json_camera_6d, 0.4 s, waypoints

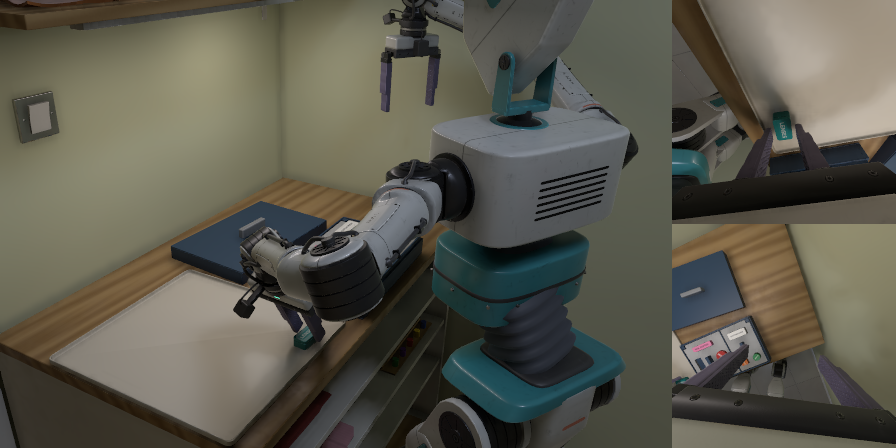R 181 -303 1543, -2 91 42, 86 -20 48, 128. L -55 204 1193, 25 63 74, -84 -24 49, 42. Base. Camera 1523, 2 -91 -42
{"right": {"position": [0.181, -0.303, 1.543], "rotation": [-0.518, -0.373, 0.770, 0.855, -0.203, 0.477], "gripper": 0.128}, "left": {"position": [-0.055, 0.204, 1.193], "rotation": [-0.484, 0.741, -0.467, -0.840, -0.242, 0.486], "gripper": 0.042}, "base": [0.000, 0.000, 0.000]}

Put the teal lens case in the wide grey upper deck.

{"right": {"position": [0.181, -0.303, 1.542], "rotation": [-0.518, -0.373, 0.770, 0.855, -0.203, 0.477], "gripper": 0.128}, "left": {"position": [-0.055, 0.204, 1.193], "rotation": [-0.484, 0.741, -0.467, -0.840, -0.242, 0.486], "gripper": 0.025}, "base": [0.000, 0.000, 0.000]}
